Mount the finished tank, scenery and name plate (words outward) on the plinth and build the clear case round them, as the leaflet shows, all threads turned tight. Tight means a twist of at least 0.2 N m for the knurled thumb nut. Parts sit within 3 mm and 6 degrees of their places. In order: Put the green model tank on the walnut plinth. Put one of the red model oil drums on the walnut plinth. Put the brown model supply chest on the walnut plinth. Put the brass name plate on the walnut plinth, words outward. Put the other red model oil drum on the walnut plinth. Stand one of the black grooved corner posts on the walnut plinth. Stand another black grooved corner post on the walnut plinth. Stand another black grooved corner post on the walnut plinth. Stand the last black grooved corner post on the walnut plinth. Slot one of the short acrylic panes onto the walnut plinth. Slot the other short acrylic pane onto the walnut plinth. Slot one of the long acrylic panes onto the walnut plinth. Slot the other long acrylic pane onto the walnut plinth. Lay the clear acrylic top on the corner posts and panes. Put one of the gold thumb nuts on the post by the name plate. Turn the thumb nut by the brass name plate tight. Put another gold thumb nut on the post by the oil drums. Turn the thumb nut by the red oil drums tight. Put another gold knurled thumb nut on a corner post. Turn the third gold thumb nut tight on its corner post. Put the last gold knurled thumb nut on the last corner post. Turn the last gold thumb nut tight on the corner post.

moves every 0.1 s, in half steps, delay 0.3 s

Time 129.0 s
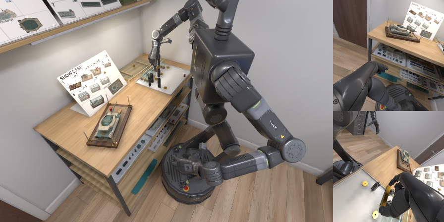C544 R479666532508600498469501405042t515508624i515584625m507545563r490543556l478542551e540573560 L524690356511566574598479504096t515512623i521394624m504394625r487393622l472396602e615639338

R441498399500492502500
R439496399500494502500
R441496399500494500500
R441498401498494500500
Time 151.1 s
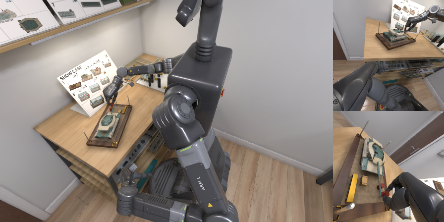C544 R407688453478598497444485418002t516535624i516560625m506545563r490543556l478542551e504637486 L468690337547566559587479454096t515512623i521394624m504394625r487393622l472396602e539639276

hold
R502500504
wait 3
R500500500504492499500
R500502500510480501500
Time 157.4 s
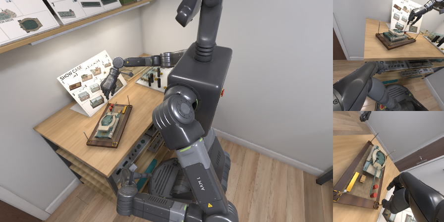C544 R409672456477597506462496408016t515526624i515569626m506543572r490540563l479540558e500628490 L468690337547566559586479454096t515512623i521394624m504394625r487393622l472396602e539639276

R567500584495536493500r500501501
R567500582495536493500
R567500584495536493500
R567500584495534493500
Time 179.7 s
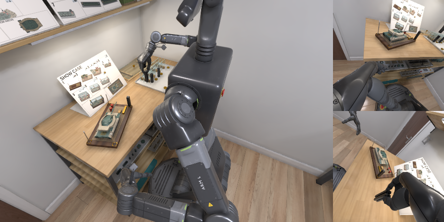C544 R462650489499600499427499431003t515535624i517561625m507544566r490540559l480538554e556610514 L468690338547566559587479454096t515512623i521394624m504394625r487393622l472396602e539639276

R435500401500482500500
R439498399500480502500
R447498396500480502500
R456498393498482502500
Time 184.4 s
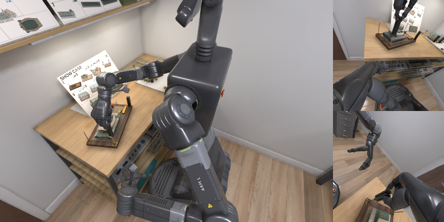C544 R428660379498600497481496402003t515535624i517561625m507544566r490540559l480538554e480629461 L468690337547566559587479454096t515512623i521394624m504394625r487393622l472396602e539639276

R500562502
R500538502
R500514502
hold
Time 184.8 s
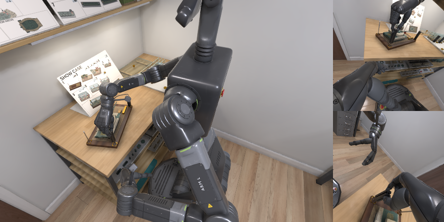C544 R428673379498600497481496402003t515535624i517561625m507544566r490540559l480538554e484635460 L468690337547566559587479454096t515512623i521394624m504394625r487393622l472396602e539639276

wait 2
R498500502
R498504502
R498506502
R500506502
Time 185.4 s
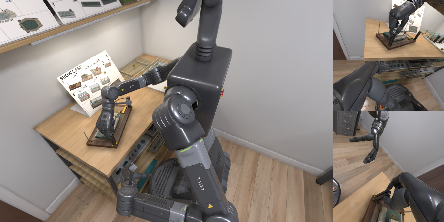C544 R428677379498600497481496402003t515535624i517561625m507544566r490540559l480538554e485637459 L468690337547566559587479454096t515512623i521394624m504394625r487393622l472396602e539639276

R500506502
R500508502
hold
R500502502
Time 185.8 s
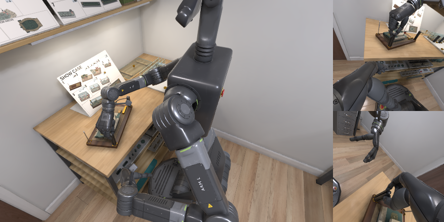C544 R428678379498600497481496402003t515535624i517561625m507544566r490540559l480538554e485637459 L468690337547566559587479454096t515512623i521394624m504394625r487393622l472396602e539639276

R500498502
hold
hold
hold
hold
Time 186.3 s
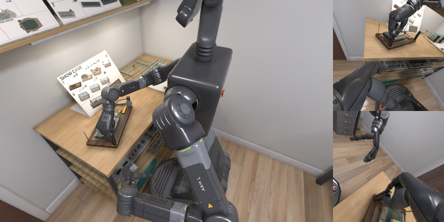C544 R428679379498600497481496402003t515535624i517561625m507544566r490540559l480538554e485638459 L468690337547566559587479454096t515512623i521394624m504394625r487393622l472396602e539639276

hold
Rt502511497i501490497
Rt500499500i500499500
Ri500501500
Rt500499500i500502500
Rt500499500i500502500
Rt500498500i500502500
Rt500496500i500503500
Rt500496500i500502500m500500501r500500501l500500501
Rt500496500i499501500m500500504r500500502l500500503
Ri498501500m500500506
Rm499500506r500500502
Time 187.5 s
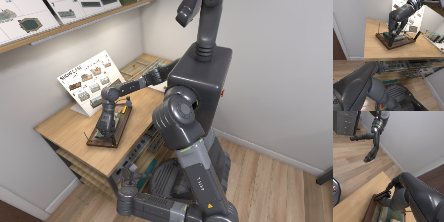C544 R428679379498600497481496402009t515531624i517565625m507544566r490540559l480538554e485638459 L468690337547566559587479454096t515512623i521394624m504394625r487393622l472396602e539639276

Rr500500502l500500501
Rm500500502r500500502l500500501
Rm500500502r500500502
Rr500500502l500501501
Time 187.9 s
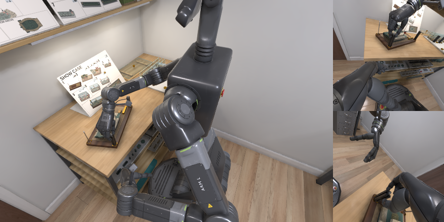C544 R428679379498600497481496402013t514527624i516567625m506543572r491540562l479538557e485638459 L468690337547566559587479454096t515512623i521394624m504394625r487393622l472396602e539639276

R500496502t500499500i499501500r500500502
R500476502l500501501
R501454508t501499500r499500502l500500501
R506442535500504500500l500500501
R517446568500508500500
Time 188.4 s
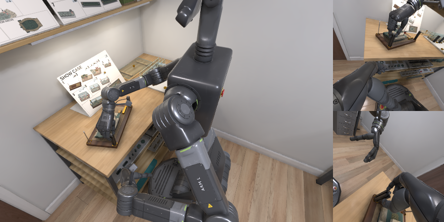C544 R428678379498600497481496402014t514526624i515568625m506543574r491540565l479539558e485638459 L468690337547566559587479454096t515512623i521394624m504394625r487393622l472396602e539639276

R524466598500512500500
R528486611500514498500
R531498615502516498500
R529500615502516498500
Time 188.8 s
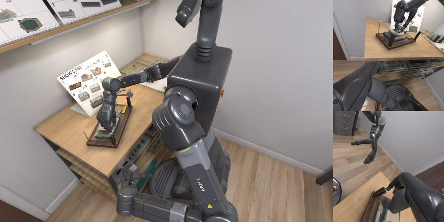C544 R430668388497600497477496403015t515526624i515568625m506543574r490540566l478539559e486635466 L468690337547566559586479454096t515512623i521394624m504394625r487393622l472396602e539639276

R531502615502514498500
R529500617500514498500
R531500615500514498500
R529500617500516500500
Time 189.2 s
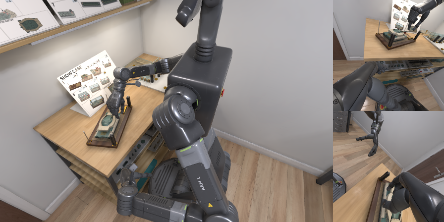C544 R436667411498600498467497406015t515526624i515568625m506543574r490540566l478539559e498635482 L468690337547566559587479455096t515512623i521394624m504394625r487393622l472396602e539639276

R529500617502516500500
R529500615502514498500
R531500617502514498500
R531500615500514498500
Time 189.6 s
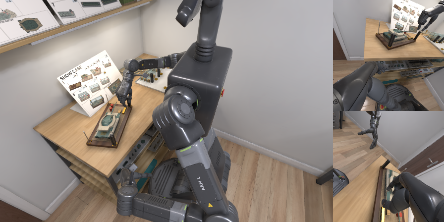C544 R442667436498600498456497410015t515526624i515568625m506543574r490540566l478539559e517632499 L468690337547566559587479454096t515512623i521394624m504394625r487393622l472396602e539639276

R529500615500516498500
R527500616500516498500
R529500617502516500500
R529500615502514500500
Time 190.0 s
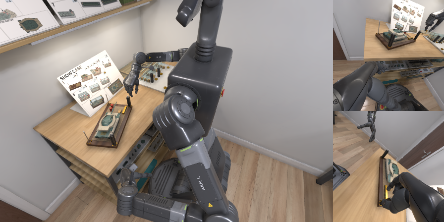C544 R448667457498600499448498415015t515526624i515568625m506543574r490540566l478539559e529628505 L468690337547566559587479454096t515512623i521394624m504394625r487393622l472396602e539639276

R529500615502514498500
R529500615500514498500
R529500615500516498500
R528500613500516498500
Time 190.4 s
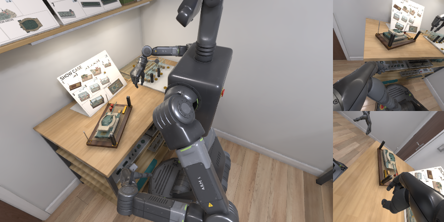C544 R454667480498600499439498421015t515526624i515568625m506543574r490540566l478539559e542622510 L468690337547566559587479454096t515512623i521394624m504394625r487393622l472396602e539639276

R527498616502516498500
R526498614502514500500
R529500615502514500500
R528502613502514498500
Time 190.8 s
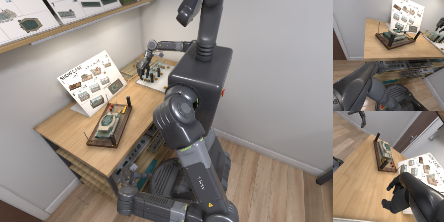C544 R460667503499600499431499428015t515526624i515568625m506543574r490540566l478539559e550617512 L468690338547566559587479455096t515512623i521394624m504394625r487393622l472396602e539639276

R526510610502514498500
R523520600502514498500
R514538563
R505546528500504500500
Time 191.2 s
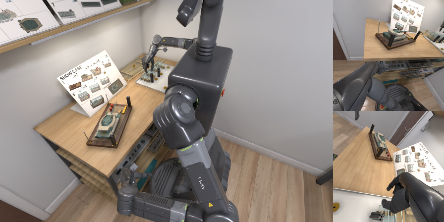C544 R466668526500600500424500435015t515526624i515568625m506543574r490540566l478539559e552614513 L469690338547566559587479455096t515512623i521394624m504394625r487393622l472396602e539639276

R498534502
R498512498
hold
hold
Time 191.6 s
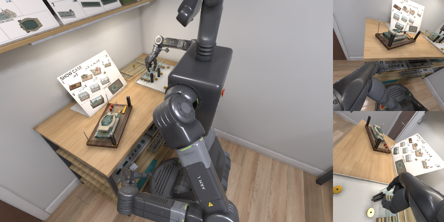C544 R469675538500600499421499439015t515526624i515568625m506543574r490540566l478539559e548616513 L468690338547566559587479455096t515512623i521394624m504394625r487393622l472396602e539639276

hold
R496500499
R494500497
hold
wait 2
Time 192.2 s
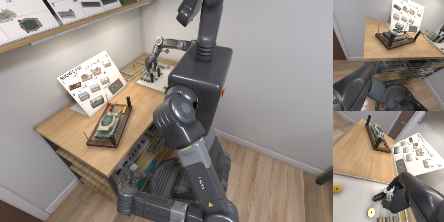C544 R469676538500600500421500439015t515526624i515568625m506543574r490540566l478539559e548617512 L469690338547566559587479455096t515512623i521394624m504394625r487393622l472396602e539639276

R496514497
R495530495502502500500
R496536497
R498528498
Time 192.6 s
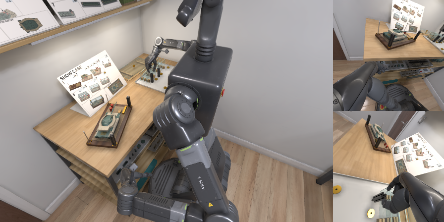C544 R469676537500600500421500439015t515526624i515568625m506543574r490540566l478539559e548617512 L468690338547566559587479455096t515512623i521394624m504394625r487393622l472396602e539639276

R498516500
hold
hold
hold
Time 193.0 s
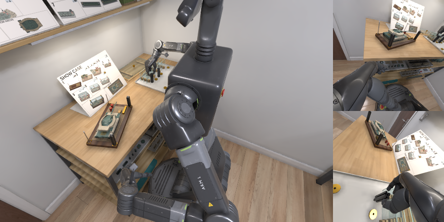C544 R468683537500600500420500440015t515526624i515568625m506543574r490540566l478539559e547620511 L468690338547566559587479455096t515512623i521394624m504394625r487393622l472396602e539639276

Rt500505500i500495500
hold
Rt500505500i501494500
Rt500504500i501494500
Rt500504500i501495500
Rt499500500i500498500
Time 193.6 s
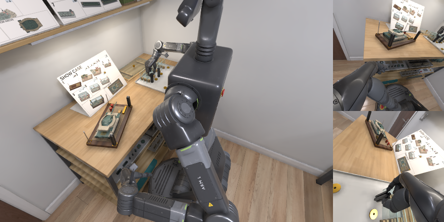C544 R468683537500600501420500440010t515529624i515565626m506543574r490540566l478539559e547620511 L468690338547566559587479455096t515512623i521394624m504394625r487393622l472396602e539639276

Rt501508497i501492497m500500499r500501499
Rt501516494i502485494m500500497r500500497l501501498
Rt502522492i503480492
Rm500500497r500500497l501501497
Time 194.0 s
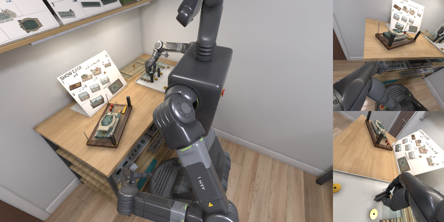C544 R468683537500600501420500440006t515531625i516561626m506543574r490540566l478539559e547620511 L468690338547566559587479454096t515512623i521394624m504394625r487393622l472396602e539639276

Rm500500497r500500497
Rm500500497l501500498
Rm500500497r500500497l500500498
hold
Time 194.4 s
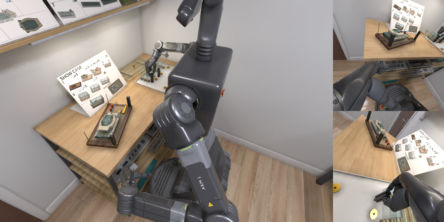C544 R468683537500600501420500440004t515533624i516560625m506544571r490540563l479540557e547620511 L468690338547566559587479455096t515512623i521394624m504394625r487393622l472396602e539639276

Rm500500497r500501497l500500498
Rl502498500
Rm500500498
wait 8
R498492498
R498482498
R498454500
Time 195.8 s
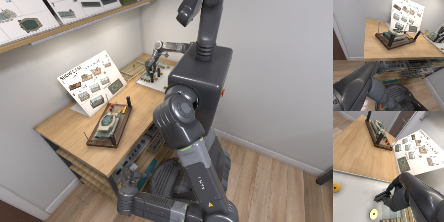C544 R468683537500600501420500440004t515533624i516560625m506544566r490541559l480538554e547620511 L468690338547566559587479455096t515512623i521394624m504394625r487393622l472396602e539639276

R498428500
R498412500
R498410498
R498410498
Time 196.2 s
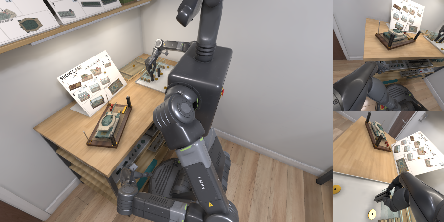C544 R468677537500600501420500440004t515533624i516560625m506544566r490541559l480538554e548618512 L468690338547566559587479455096t515512623i521394624m504394625r487393622l472396602e539639276

R498410500
R498428500
R498446500
R498472498
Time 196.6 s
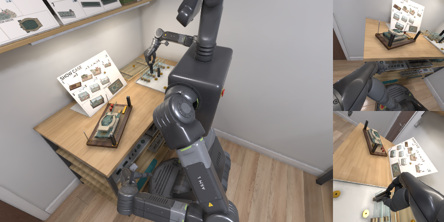C544 R468659537500600501420500440004t515533624i516560625m506544566r490541559l480538554e550611514 L469690338547566559587479454096t515512623i521394624m504394625r487393622l472396602e539639276

R496488499
hold
hold
hold
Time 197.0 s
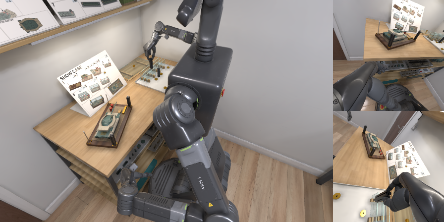C544 R469650537500600501420500440004t515533624i516560625m506544566r490541559l480538554e551608515 L468690338547566559587479454096t515512623i521394624m504394625r487393622l472396602e539639276

B500500505
B499500518
B499501536
B498501550
B498501558
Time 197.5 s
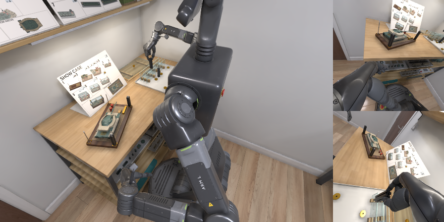C544 R468650537500600501420500439004t515533624i516560625m506544566r490541559l480538554e550608515 L469690337547566559587479455096t515512623i521394624m504394625r487393622l472396602e540639276

B498501557
B498502549
B499501534
B500500514
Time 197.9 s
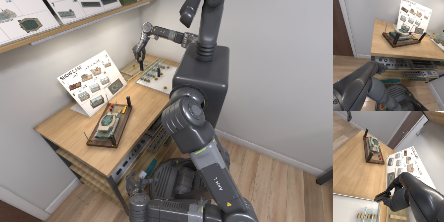C544 R448650526500600500429500429004t515533624i516560625m506544566r490541559l480538554e532608516 L476690329538566565592479467096t515512623i521394624m504394625r487393622l472396602e554639278

hold
hold
hold
hold
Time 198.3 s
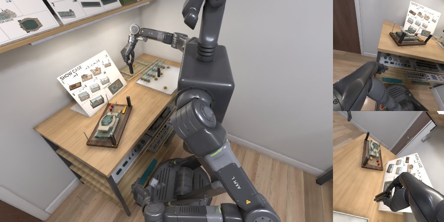C544 R433650516500600501437500422004t515533624i516560625m506544566r490541559l480538554e518608515 L482690323531566569595479477096t515512623i521394624m504394625r487393622l472396602e566639281

hold
R485498480500494500500
R473498459500488500500
R455500431500480500500
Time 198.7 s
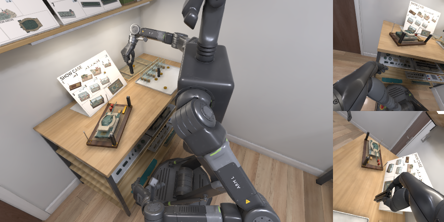C544 R434650517500600500437500422004t515533624i516560625m506544566r490541559l480538554e519608515 L482690323531566568595479477096t515512623i521394624m504394625r487393622l472396602e565639281

R443498414500476500500
R437498403498474500500
R437498403498474500500
R439498403498472500500
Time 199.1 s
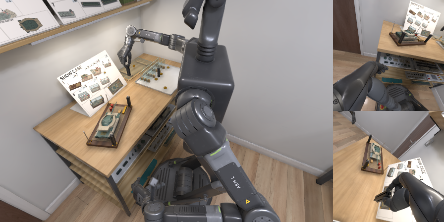C544 R428650508499600500445500417004t515533624i516560625m506544566r490541559l480538554e514610514 L482690324531566568595479477096t515512623i521394624m504394625r487393622l472396602e565639281

R440498405500472502500
R440498405498472502500
R438498405498472500500
R438498405498472500500
